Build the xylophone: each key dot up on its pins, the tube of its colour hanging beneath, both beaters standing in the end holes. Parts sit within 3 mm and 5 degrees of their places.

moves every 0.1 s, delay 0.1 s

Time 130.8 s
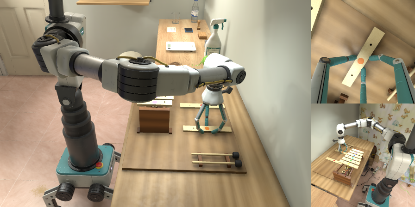C536 R556673444500600500498500400037t500472699i519513698m481513698e490581387

R498479502t500508499i498494500
R498462507t500509498m502494499
R497450513
R494443521i498493498m501493499e501476507
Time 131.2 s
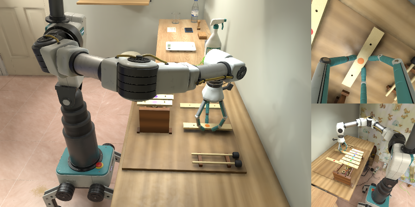C536 R555665445500600499498499400036t500472699i519513698m481513698e490577387

R491442530e503472512
R487445539500500500500
R483451545
R478459550t500509498i499493499m501494499
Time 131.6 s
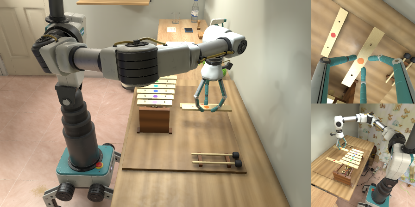C536 R553646455501600500498500400036t500472699i519512698m480512698e491567392

R474466553
R469474555i500493500m500493500
R465481556
R461487555e509487524
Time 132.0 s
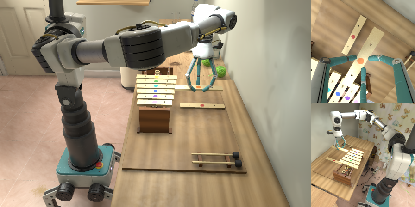C536 R544636473501600499498499400037t500472699i520512698m480512698e495562401

R458492554e509489524
R455496552e508489525
R453499550
R451501548
